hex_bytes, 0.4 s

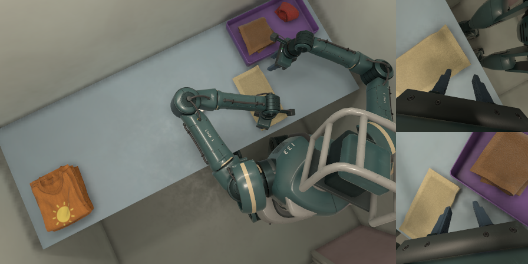R 322 1178 456, -30 96 -1, 29 10 95, 50. L 276 1177 207, 10 99 -8, -31 -5 -95, 50. Base. Camera 2061, 0 99 13, 100 0 0

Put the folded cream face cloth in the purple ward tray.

79B7857FE80B7994DC8C97637AD8019078D65018C9800800800
